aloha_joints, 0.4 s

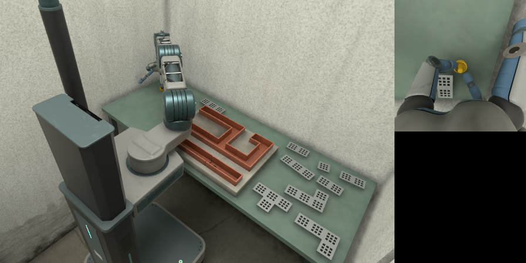R joints 1 -52 67 39 0 73 8, 568 416 36, 0 0 -100, 73 68 0, 25, tips 0 -22 157, 124 0 138, 0 22 157, -124 0 138. Torso joints 564. Base. Camera -384 -527 857, 61 43 -66, 62 -78 6
[0.014, -0.899, 1.172, 0.688, 0.003, 1.282, 0.137, 0.16, 0.000, -0.022, 0.157, 0.124, 0.000, 0.138, 0.000, 0.022, 0.157, -0.124, 0.000, 0.138, 0.564, 0.000, 0.000, 0.000]

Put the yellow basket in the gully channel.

[0.013, -0.899, 1.176, 0.689, 0.003, 1.277, 0.137, 0.08, 0.000, -0.015, 0.158, 0.124, 0.000, 0.138, 0.000, 0.015, 0.157, -0.124, 0.000, 0.138, 0.564, 0.000, 0.000, 0.000]
